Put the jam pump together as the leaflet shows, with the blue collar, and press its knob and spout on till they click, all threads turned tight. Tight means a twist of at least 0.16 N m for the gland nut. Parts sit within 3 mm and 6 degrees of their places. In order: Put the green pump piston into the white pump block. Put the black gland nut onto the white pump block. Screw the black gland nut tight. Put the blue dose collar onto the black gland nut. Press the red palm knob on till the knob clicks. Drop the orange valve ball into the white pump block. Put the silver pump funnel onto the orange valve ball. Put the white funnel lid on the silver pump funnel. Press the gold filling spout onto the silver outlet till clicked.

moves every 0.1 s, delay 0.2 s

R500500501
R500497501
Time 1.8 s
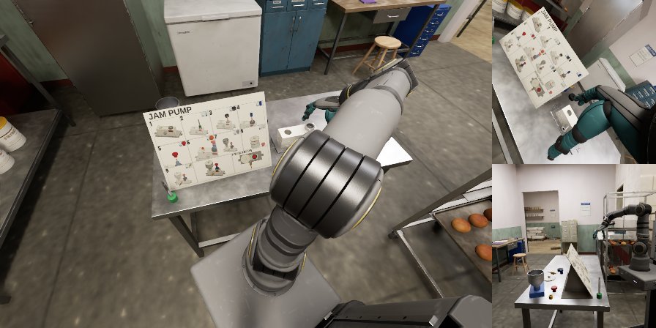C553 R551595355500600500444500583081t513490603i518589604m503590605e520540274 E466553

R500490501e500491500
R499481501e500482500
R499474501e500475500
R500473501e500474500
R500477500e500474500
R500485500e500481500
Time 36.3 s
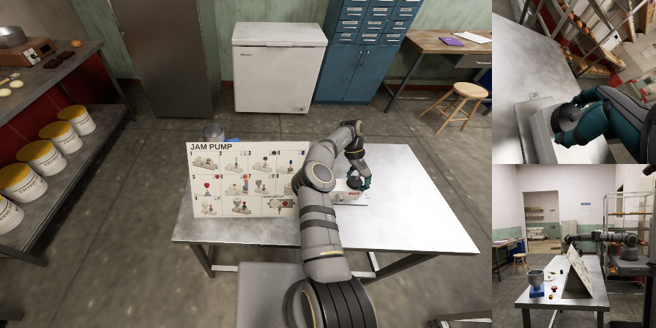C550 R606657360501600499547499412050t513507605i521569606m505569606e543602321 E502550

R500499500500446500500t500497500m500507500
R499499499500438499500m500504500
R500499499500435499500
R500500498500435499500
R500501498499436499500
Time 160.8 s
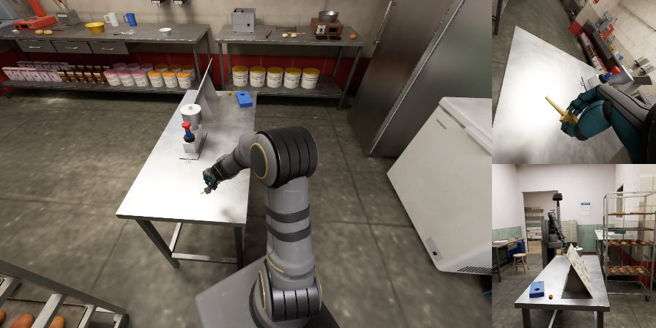C546 R466656368499600500435500576017t513524604i520553605m506553605e514552304 E472546

B534565446
B534565446
B534564446
B533563447
B532561449
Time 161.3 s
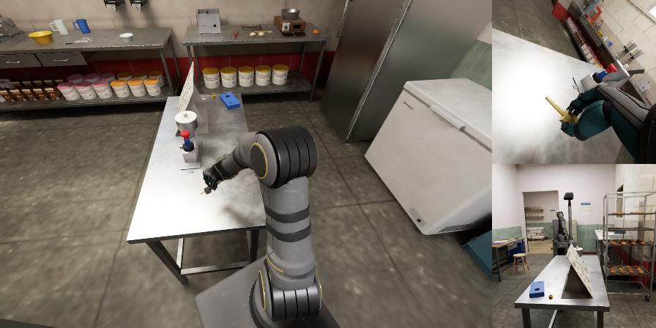C546 R466656368499600500435500576017t513524604i520553605m506553605e515552305 E472546

B530559451
B529555453
B527552456
B524548461
B521543465
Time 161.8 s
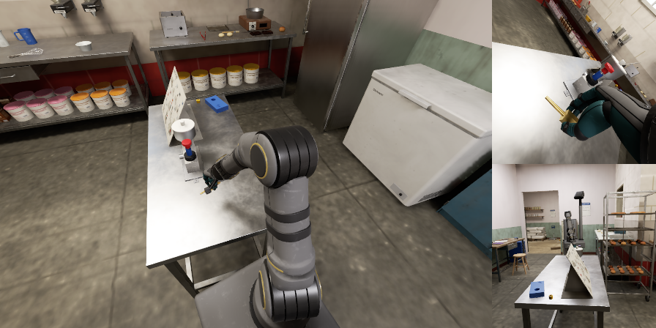C546 R467656368500600500435500576017t513524604i520553605m506553605e515552305 E472546

B519537469
B516532473
B513526478
B509520484
B506513490
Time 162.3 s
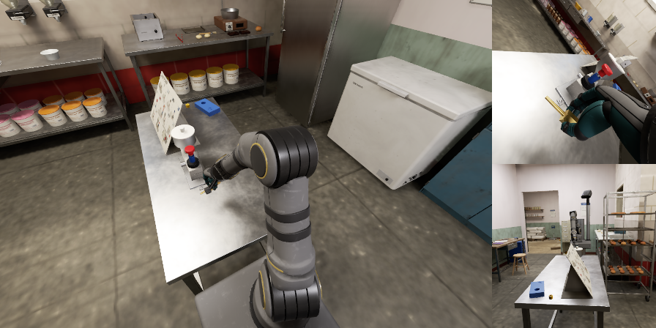C546 R467656368500600500435500576017t513524604i520553605m506553605e515552304 E472546

B503506495
hold
hold
Rt501516495i499489496m499491497
hold
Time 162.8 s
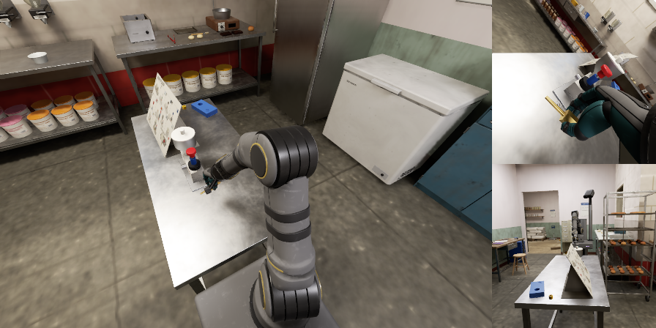C546 R467656368500600500435500576017t513524604i520553605m506553605e515552304 E472546

hold
R493499503501501501500
R484500506503501502500
R470500511505502503500
R459499515506503504500
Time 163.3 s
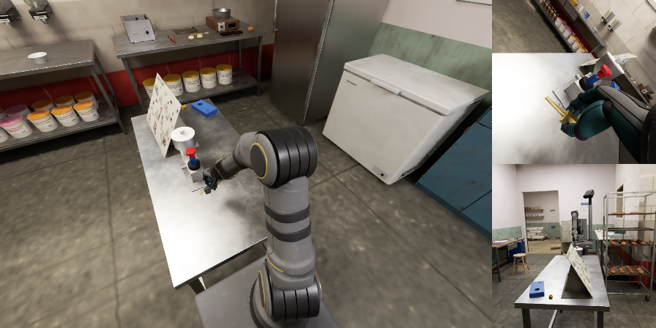C546 R466656369499600500436499576017t513524604i520553605m505553605e515552305 E472546

R450498518507503505500
R444499519507503506500e493527531
R442502519509504507500e490533532
R441505517510505508500e485537531
R441510514513506509500e480542530
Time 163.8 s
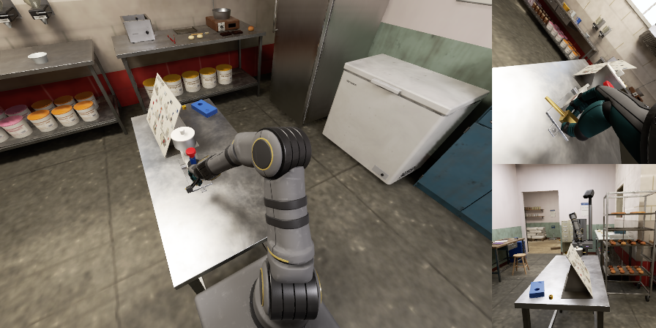C546 R448656375494599509439489578017t513524604i520553605m505553605e515560315 E472546

R442514513515507510500e475548528
R444518515516507512500
R447521519516507512500
R456524528514506511500
R467525535512505508500
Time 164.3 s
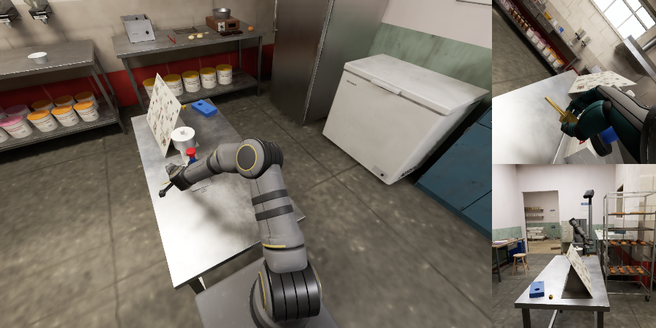C546 R422661382483595527449468580017t513524604i520553605m505553605e506579328 E472546

R485523538508503505500
R501517535505501503500
R510510526
R511504516
R508501508
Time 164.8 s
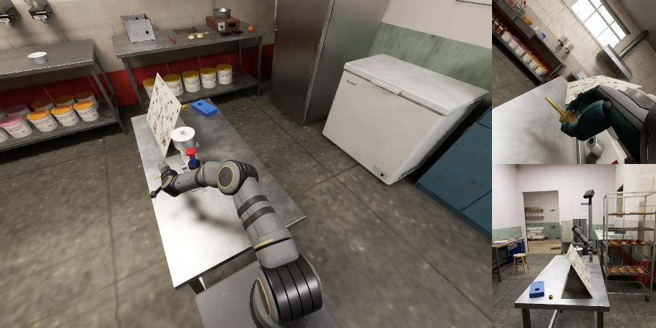C546 R410670397476587542459451577017t513524604i520553605m505553605e495599330 E472546

R505500504
hold
Rt502517495i498491497
hold
hold
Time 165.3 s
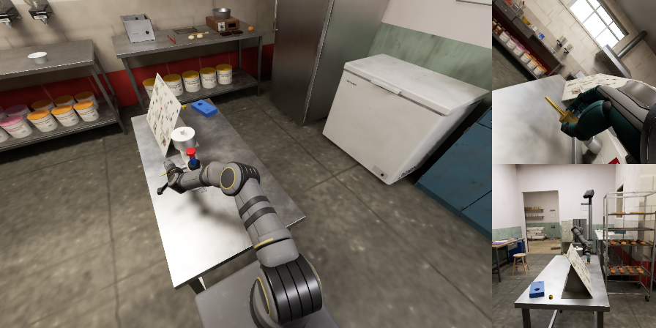C546 R413672401475587543459450576017t513524604i520553605m505553605e496601331 E472546

R503499502500502499500
R506498504501503499500
R509498505501503499500
R510498505e506500503
R509498505
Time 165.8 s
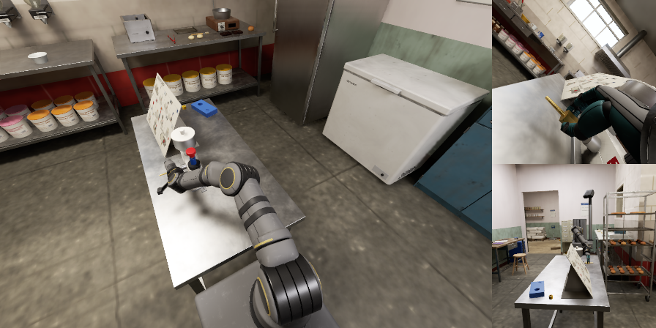C546 R414672402476587544460450577017t513524604i520553605m505553605e496601331 E472546

R508499504
hold
hold
R501499501
hold
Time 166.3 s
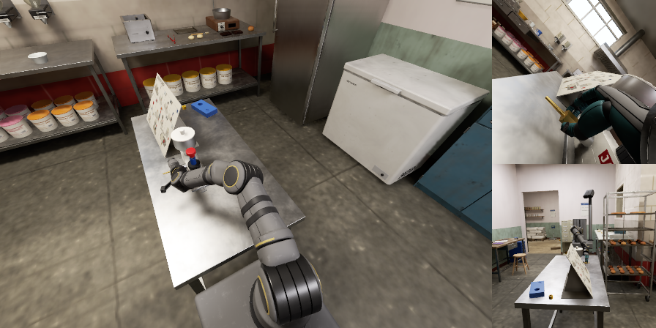C546 R417671404477587545461450577017t513524604i520553605m505553605e498601332 E472546

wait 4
R501499500
hold
hold
R505499502t502521493i499488496m499489495
R509499504t504531486i498483493m499484492
R511499505500499500500t504532485
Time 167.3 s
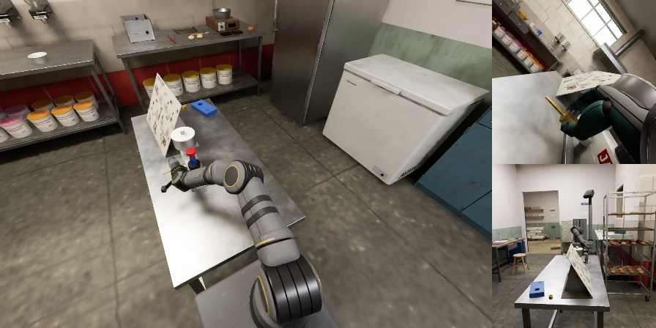C546 R417671404477587545461450577017t513524604i520553605m505553605e498601332 E472546

R512500505t504534484i497482493m500483491
R512500505500498499500
R514500507
R515500508
R516500509500500500500
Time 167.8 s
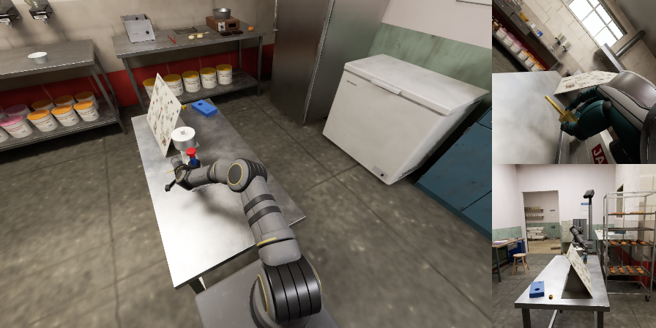C546 R421671405476587544459450576015t514525604i522552605m502552605e501600333 E472546

Rt502534483
hold
R511500506
R507500504
R503500502
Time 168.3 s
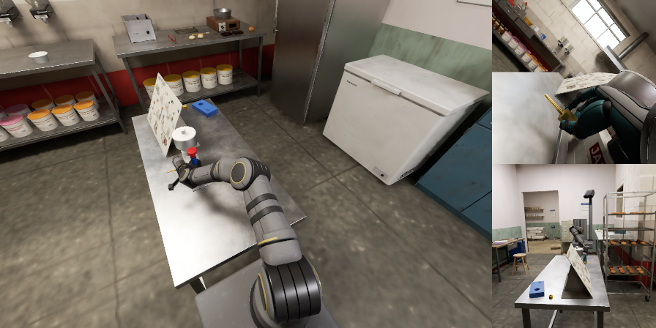C546 R422671406475587543456450575015t516525604i522553605m502552605e504599334 E472546

R500500500
R498500499
R497500499
R497500499
hold
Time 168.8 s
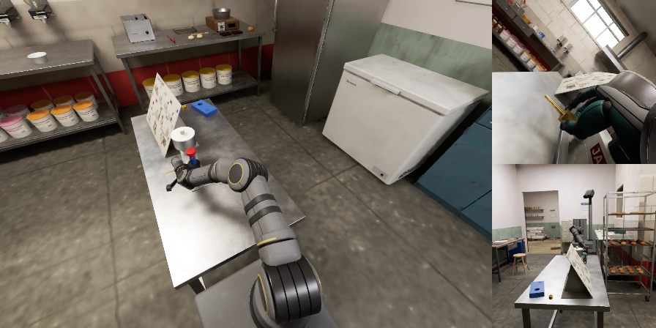C546 R420671405476587544458450575015t515525604i522553605m501552605e501599333 E472546

hold
R501499500t503527489i496487495m504486494
R503499501t501510498i499495499m502496499
R503499501t500499500i501500500m499500500
R502498500t500499500i501501500m498501500
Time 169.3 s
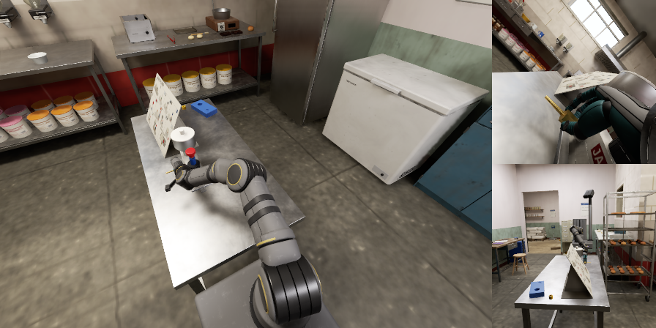C546 R420671405476587544458450576016t514525604i521553605m503552605e500599333 E472546

R503493496t500499499i500502499m499502499
R503485491t500499499i500502499m499502499e507485499
R499476482t499495500i500506500m499505500e507477497
R493471474500500499500t499490500i499511500m501511500e504473494
R485467467t499486500i499514500m502516500
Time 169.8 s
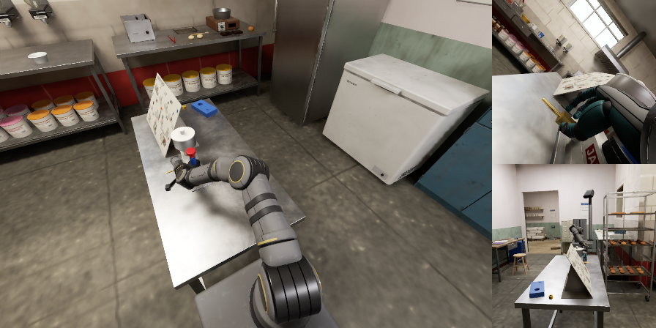C546 R421668403476587544458450576021t514522604i522555605m501555605e502597333 E472546

R481466462t499484500i499516500m502518500
R478466460t500483500i499517500m503518500
R478467460t500484500i499517500m503518500
R480471465t500486499i499513499m502513500
R483475471m501507500e494485490
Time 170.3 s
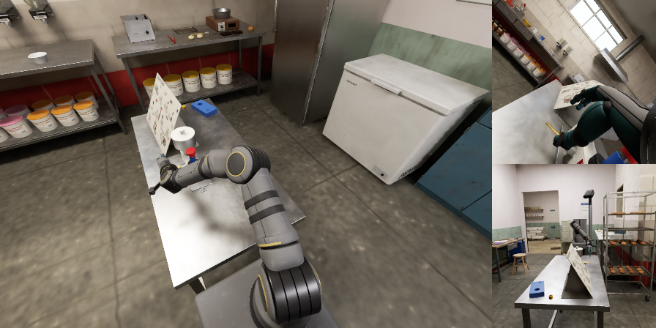C546 R414653388477587544458450576066t513500605i521579606m503580605e501584329 E472546

R488482479
R492488487
R497494493i500501500
hold
hold
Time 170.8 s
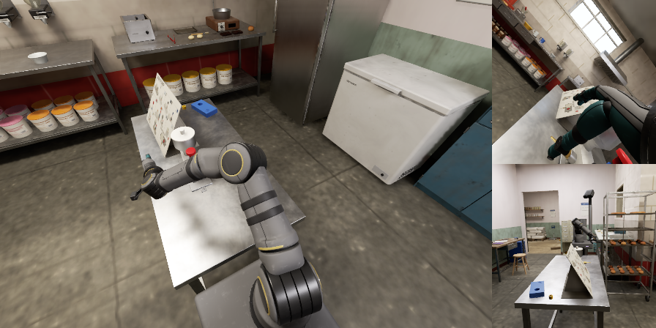C546 R408645377477587544458450576081t513490603i520589604m505589605e498577324 E472546

hold
R500499501
hold
hold
hold
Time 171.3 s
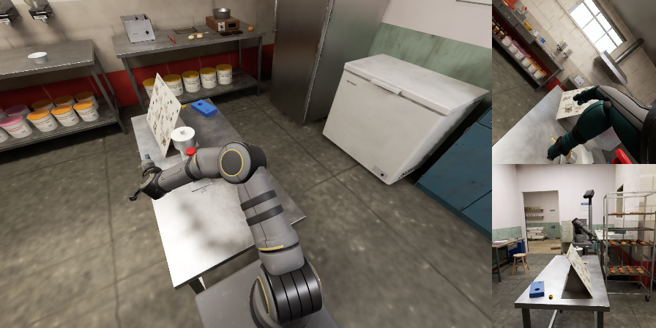C546 R408644377477587544458450576081t513489603i520588605m505589605e498577324 E472546

hold
hold
hold
hold
hold
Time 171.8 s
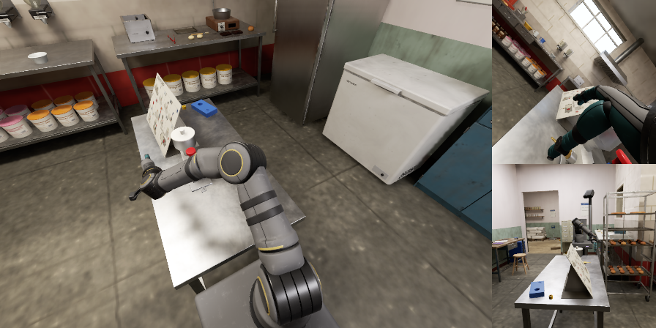C546 R408644377477587544458450576081t513489603i520588605m505589605e498577324 E472546

done
